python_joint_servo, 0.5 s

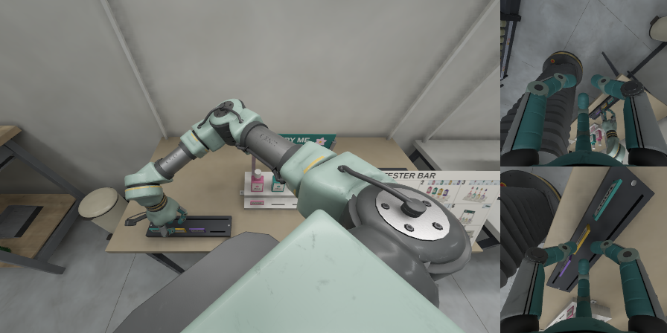R joints 83 9 -112 91 -121 79 -78, 455 7 902, 0 0 -100, 78 -62 0, 24, tips 0 -20 147, 17 10 147, -17 10 147. L joints 124 83 -98 115 -134 146 0, 335 460 1217, -1 0 -100, 91 42 -1, 26, tips 0 21 147, 18 -10 146, -18 -11 146. Torso joints 484. Base. Head -38 49. Camera 87 -45 1517, 51 -41 -76, -62 -78 0
right.servo_j([1.442, 0.158, -1.954, 1.596, -2.116, 1.385, -1.368])
right.gripper.move(0.024)
right.move_thumb(0.000, -0.020, 0.147)
right.move_index(0.017, 0.010, 0.147)
right.move_middle(-0.017, 0.010, 0.147)
left.servo_j([2.161, 1.454, -1.706, 1.999, -2.330, 2.547, 0.008])
left.gripper.move(0.026)
left.move_thumb(0.000, 0.021, 0.147)
left.move_index(0.018, -0.010, 0.146)
left.move_middle(-0.018, -0.011, 0.146)
torso.move(0.484)
base.move(0.000, 0.000, 0.000)
head.move(-0.672, 0.860)

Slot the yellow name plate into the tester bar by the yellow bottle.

right.servo_j([1.411, 0.151, -1.966, 1.570, -2.133, 1.363, -1.365])
right.gripper.move(0.025)
right.move_index(0.018, 0.010, 0.147)
right.move_middle(-0.018, 0.010, 0.147)
left.gripper.move(0.025)
left.move_thumb(0.000, 0.022, 0.146)
left.move_index(0.017, -0.011, 0.146)
